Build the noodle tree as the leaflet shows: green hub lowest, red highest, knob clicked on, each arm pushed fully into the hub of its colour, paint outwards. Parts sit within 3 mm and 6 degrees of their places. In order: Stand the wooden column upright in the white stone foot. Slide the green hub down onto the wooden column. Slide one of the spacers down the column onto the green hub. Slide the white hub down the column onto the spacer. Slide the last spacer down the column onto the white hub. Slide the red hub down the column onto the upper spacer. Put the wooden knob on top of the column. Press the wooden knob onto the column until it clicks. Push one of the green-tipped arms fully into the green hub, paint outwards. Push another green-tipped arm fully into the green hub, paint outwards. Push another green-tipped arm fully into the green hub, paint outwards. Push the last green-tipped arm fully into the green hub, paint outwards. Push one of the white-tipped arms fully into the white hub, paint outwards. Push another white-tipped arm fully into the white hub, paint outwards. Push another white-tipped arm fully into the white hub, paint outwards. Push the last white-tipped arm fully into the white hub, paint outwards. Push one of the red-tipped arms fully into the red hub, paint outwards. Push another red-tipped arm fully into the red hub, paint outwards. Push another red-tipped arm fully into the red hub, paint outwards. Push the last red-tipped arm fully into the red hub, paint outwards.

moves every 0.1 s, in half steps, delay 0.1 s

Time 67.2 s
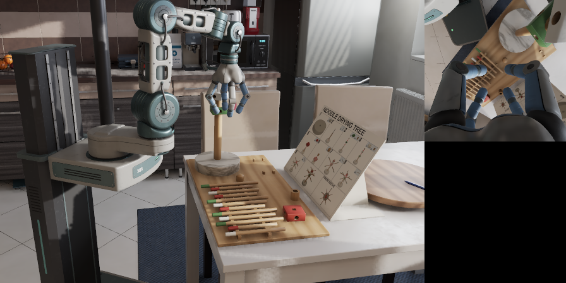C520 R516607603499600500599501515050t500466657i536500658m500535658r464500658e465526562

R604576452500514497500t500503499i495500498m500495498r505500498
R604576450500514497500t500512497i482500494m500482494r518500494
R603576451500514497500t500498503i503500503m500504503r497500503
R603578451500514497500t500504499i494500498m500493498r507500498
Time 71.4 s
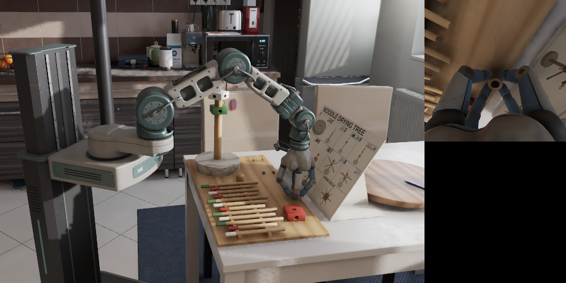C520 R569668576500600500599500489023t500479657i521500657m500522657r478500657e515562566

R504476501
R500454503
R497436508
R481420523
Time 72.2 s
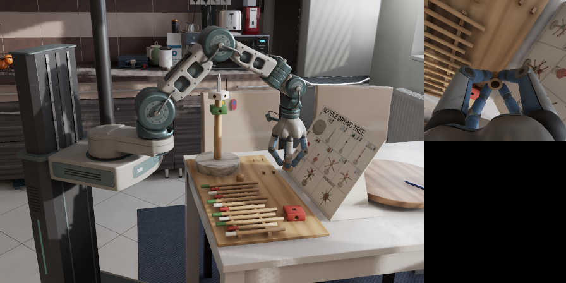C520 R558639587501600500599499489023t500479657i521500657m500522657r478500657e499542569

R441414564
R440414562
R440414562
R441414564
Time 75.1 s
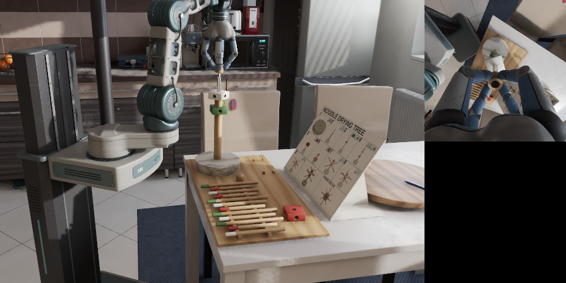C520 R504573643500600500599500489023t500479657i521500657m500522657r478500657e467527585

R503514500
R503514500
R503514500
R503514500
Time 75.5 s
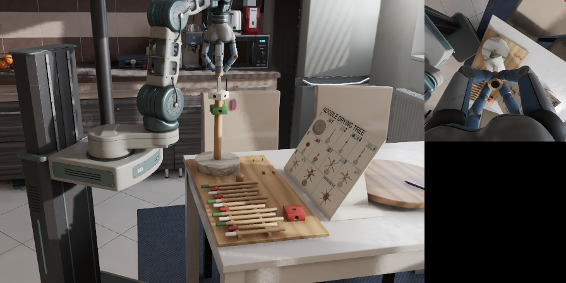C520 R504575643500600500599500490023t500479657i521500657m500522657r478500657e466527584

R503514500
R504514501
R504514501
R503512500
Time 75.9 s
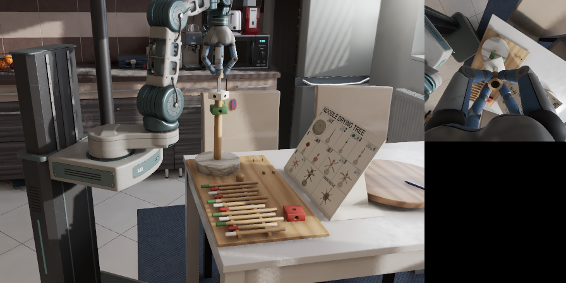C520 R504577643500600500599500489023t500479657i521500657m500522657r478500657e466527584

R503508500
hold
hold
hold
R503518500
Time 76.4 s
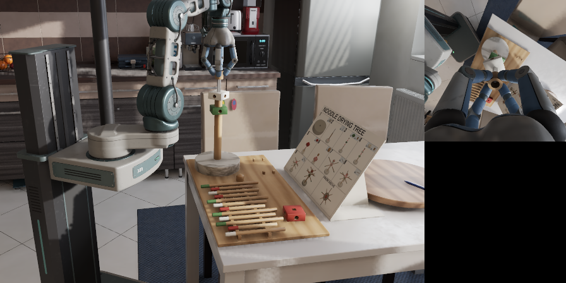C520 R504578643501600500599499489023t500479657i521500657m500522657r478500657e466527584

R503542500
R503552500502502501500
R504552498
R505542496
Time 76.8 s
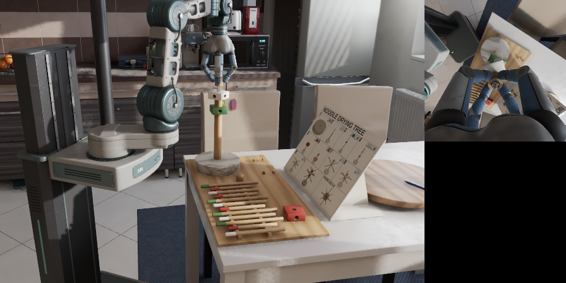C520 R504587643501600500599499488023t500479657i521500657m500522657r478500657e466527582

R503528500t500512494i481499490m499479489r521499489
R502514501i481499490m499479489r521499489
Ri481499490m499479489r521499489
Ri481499490m499479489
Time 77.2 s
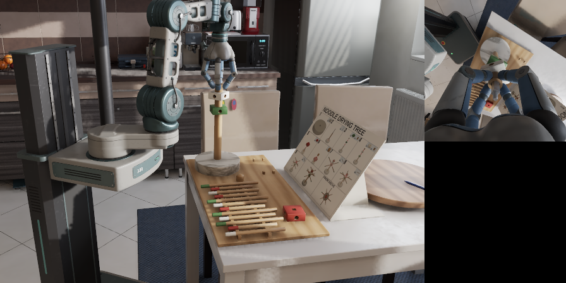C520 R504590643500600500599500489023t500479657i521500657m500521657r479500657e466527582

Ri481499490m499479489
Rt500509496i485499493m499484492r516499492
Rt500503499i495500498m500495498r505500498
Rt500499500i501500500m500501500r499500500
Rt500497500i503500500m500503500r497500500
Rt500495500i505500500m500505500r495500500
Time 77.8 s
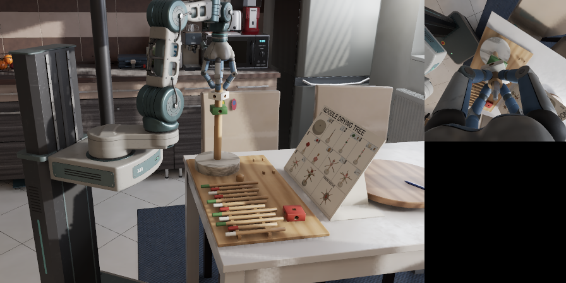C520 R504590643500600500599500489026t500478657i523500657m500523657r477500657e466527582

Rt500482500i518500500m500518500r483500500
Rt500481500i519500500m500519500r481500500
Rt500486500r485500500
Ri507500500m500507500r493500500
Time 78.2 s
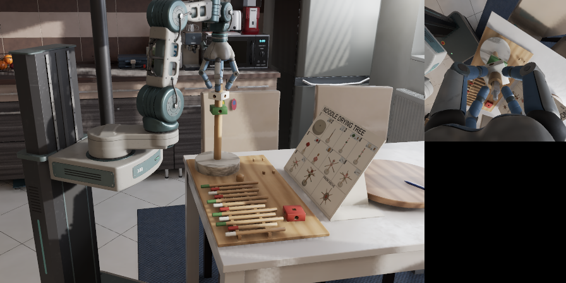C520 R504590643500600500599500489060t500460657i539500657m500539658r461500657e466527582

Rm500502500
hold
R504490501
R504474501
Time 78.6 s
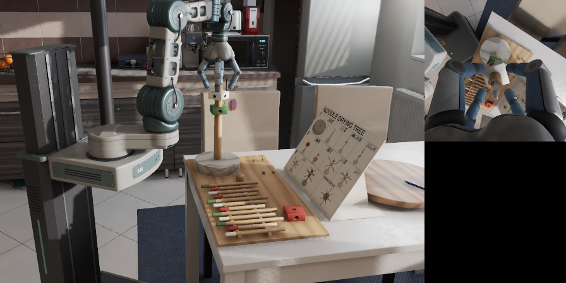C520 R504589643500600500599500489066t500457657i543500657m500543657r457500657e466527582

R502450501
R503430500
R506432495
R512448487500498503500
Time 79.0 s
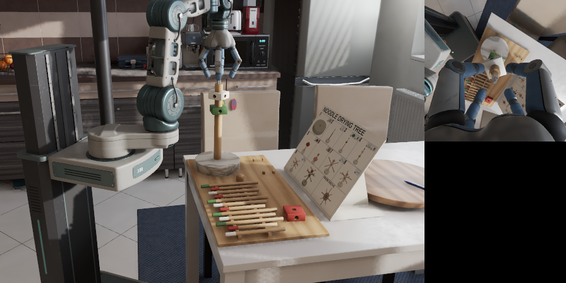C520 R504576642501600500599499489066t500457657i543500657m500543657r457500657e466526583

R530472465
R544496443499498502500
R555524424499496502500
R561544413500494500500
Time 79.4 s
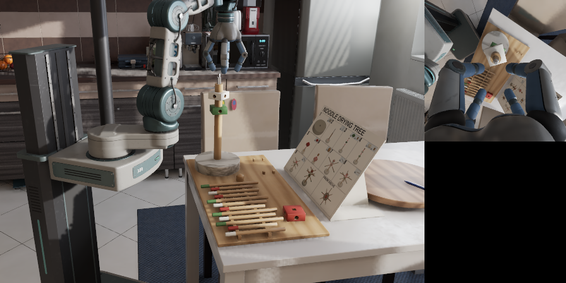C520 R511574632500600500600500491066t500457657i543500657m500543657r457500657e467526579

R563560410502494501500
R558570411502494501500
R554576413502494501500
R555578411
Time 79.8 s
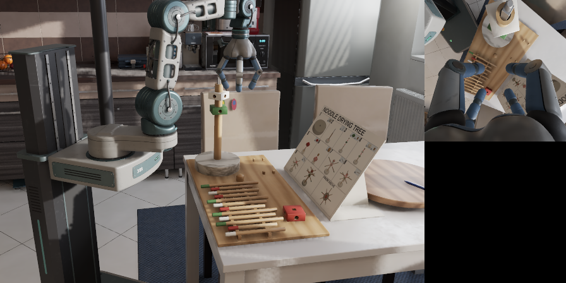C520 R523588613500600500600500495066t500457657i543500657m500543657r457500657e469527570

R554580413500494500500
R553580415500494500500
R554580413498494499500
R555578414500494497500
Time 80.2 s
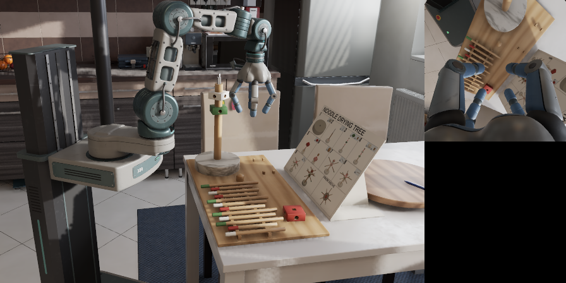C520 R534605594499600500600501498066t500457657i543500657m500543657r457500657e473528564

R555578414500492497500
R555580414
R555580414498494499500
R554580416498494499500
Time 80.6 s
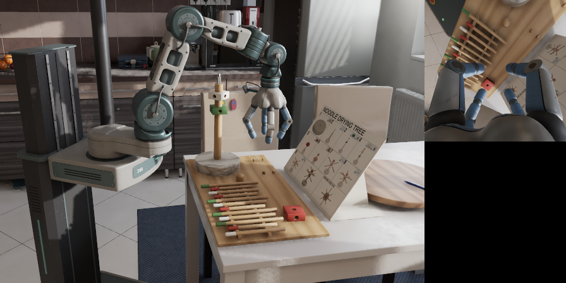C520 R545621576499600500600501503066t500457657i543500657m500543657r457500657e483532559

R553582415498494499500
R555580414500494497500
R557580415500494497500
R555582419498494499500
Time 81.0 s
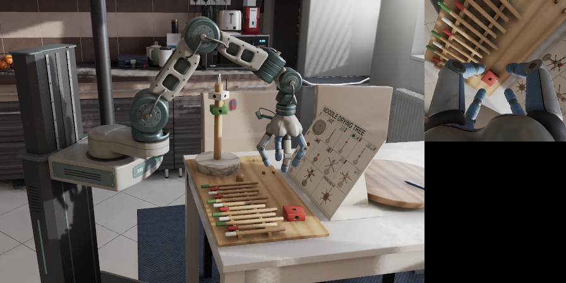C520 R555638558500600500600500507066t500457657i543500657m500543657r457500657e496541552

R545582431498494499500
R536578447
R524562471500498497500
R515544489
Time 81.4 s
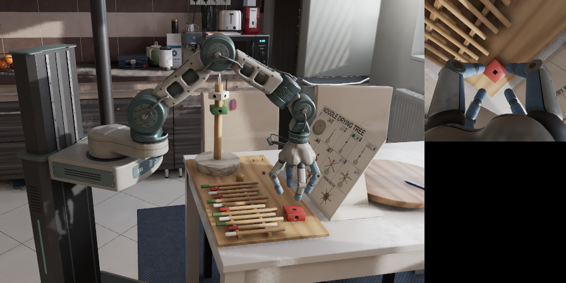C520 R562654546499600501600501509066t500457657i543500657m500543657r457500657e505551547

R508522499498498499500
hold
hold
R503512502
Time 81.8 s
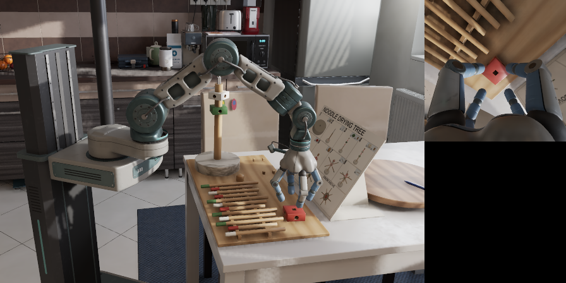C520 R562656546500600500599500510066t500457657i543500657m500543657r457500657e506552547

R503524502
R505538504
R506546502
R504544501
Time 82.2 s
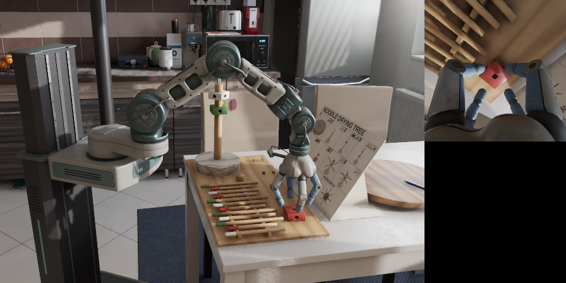C520 R562663546500600500599500510066t500457657i543500657m500543657r457500657e509555548

R506534499
R506526499
R504522501
R504516501
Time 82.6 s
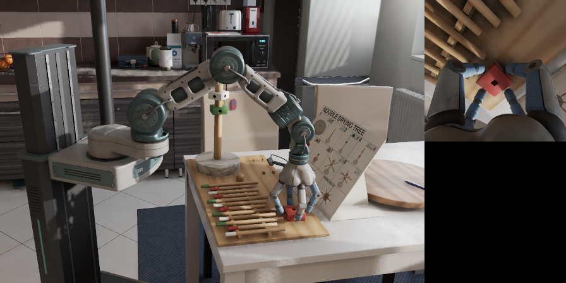C520 R562668546500600500599500510066t500457657i543500657m500543657r457500657e511558548

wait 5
R504504498
hold
hold
hold
Rt500504500i495500500m500495500r505500500
hold
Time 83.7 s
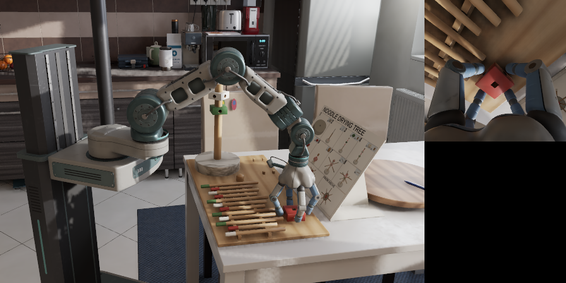C520 R562669546500600500599500510065t500458657i542500657m500542657r458500657e511559548

Rt500504500i495500500m500495500r505500500
Rt500504500i495500500m500495500r505500500
Rt500504500i495500500m500495500r505500500
Rt500504500i495500500m500495500r505500500
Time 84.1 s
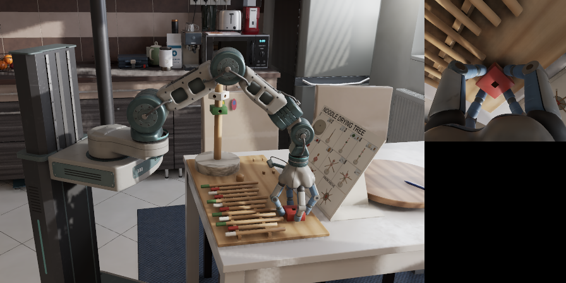C520 R562669546500600500599500510053t500463657i536500658m500536658r464500658e511559548

Rt500500501i499500499m500498499r502500499
Rt500505498i490500496m500490496r510500496
Rt500511496i482500493m500482493r519500493
Rt500515494i477500491m500478491r523500491
Rt500513495
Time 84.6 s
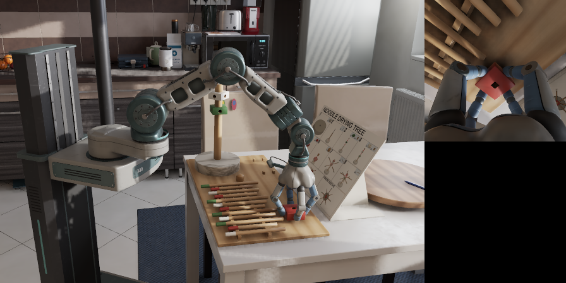C520 R562669546500600500599500510047t500466656i533500656m500533656r467500657e511559548

hold
R506496499t500511496
R506486499
R503466502
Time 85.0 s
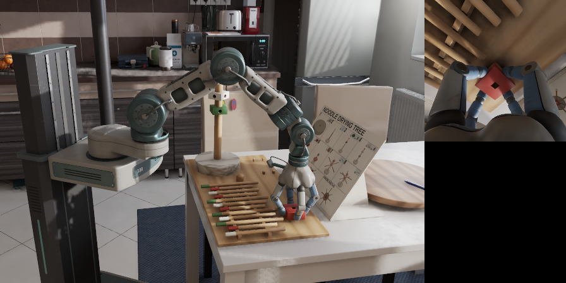C520 R562668546500600500599500510046t500467656i533500656m500532656r467500656e510558548

R499446504
R493428517
R480418540
R468416561
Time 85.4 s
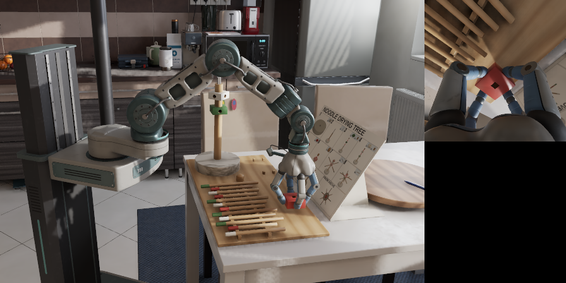C520 R561655549501600500600499510046t500467656i533500656m500532656r467500656e504548550

R460418575502498501500
R457420580
R453420582500498503500
R454420583
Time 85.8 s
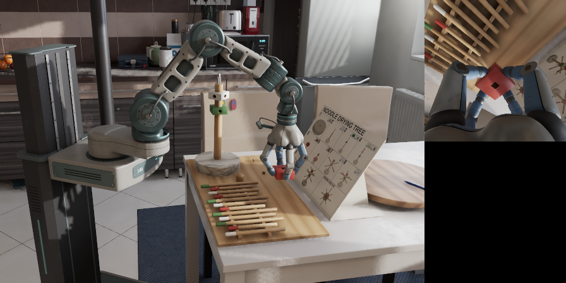C520 R552637565501600500599499511046t500467656i533500656m500532656r467500656e491536557

R455420581500498503500
R455420581
R454420583500498503500
R454420583
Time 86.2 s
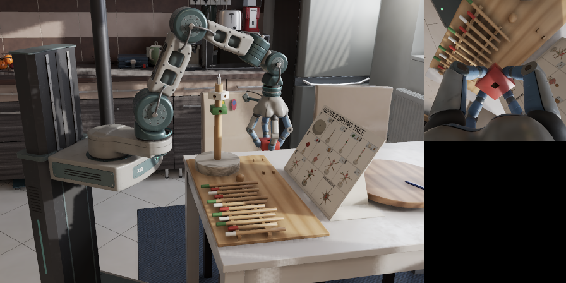C520 R541619582501600500599499512046t500467656i533500656m500532656r467500656e478530562

R454420583500496503500
R454420583
R455420586e453488513
R456420584500498500500e462492514
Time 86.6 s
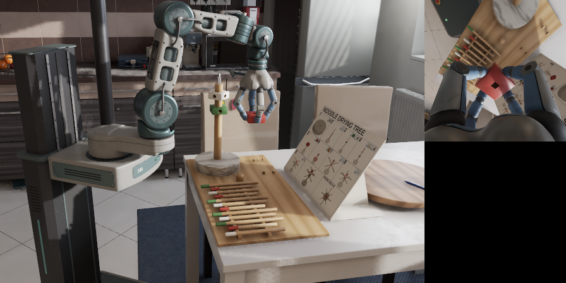C520 R531602599500600500599500514046t500467656i533500656m500532656r467500656e470527566

R455420581
R453420585500498503500
R453422587500496503500
R452426586
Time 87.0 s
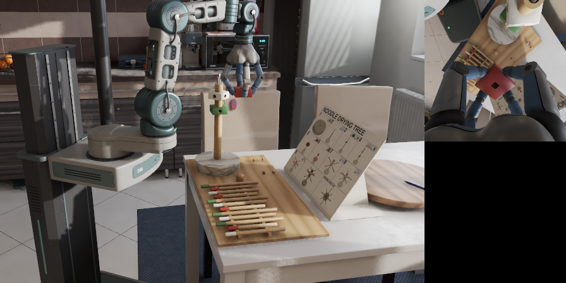C520 R521584616501600500599499515046t500467656i533500656m500532656r467500656e467526572

R447432590
R446442587500498503500
R452458579500496503500
R461482563
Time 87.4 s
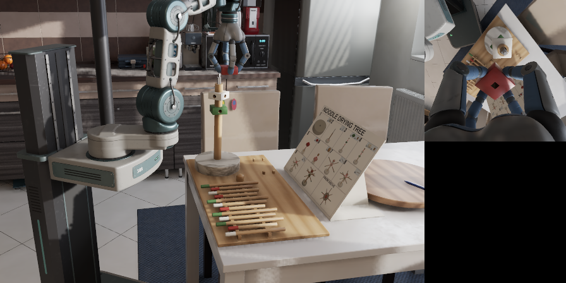C520 R509570635501600500599500517046t500467656i533500656m500532656r467500656e467527582

R475508544
R488524523500498500500
R497528510
R500522503
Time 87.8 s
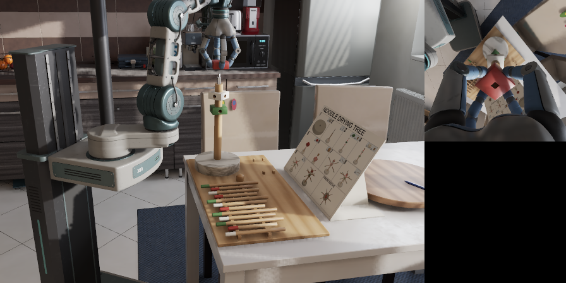C520 R504571643501600499598499518046t500467656i533500656m500532656r467500656e466527585

R503512500
hold
hold
hold
